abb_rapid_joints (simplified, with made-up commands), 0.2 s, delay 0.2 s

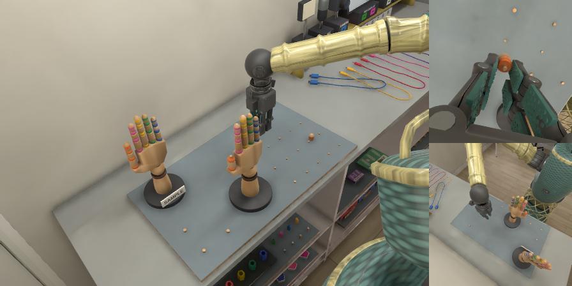R joints 135 43 50 106 -61 -77 -48, 705 -224 134, -1 0 -100, -99 -12 1, 18. Torso joints 427. Camera 26 308 892, 64 -33 -69, -54 -83 -11
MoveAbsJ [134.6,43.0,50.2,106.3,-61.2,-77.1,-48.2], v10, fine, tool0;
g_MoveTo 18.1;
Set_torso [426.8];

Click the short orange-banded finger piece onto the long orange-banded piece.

MoveAbsJ [136.3,35.8,54.7,104.3,-55.2,-79.0,-43.7], v300, fine, tool0;
g_MoveTo 0.1;
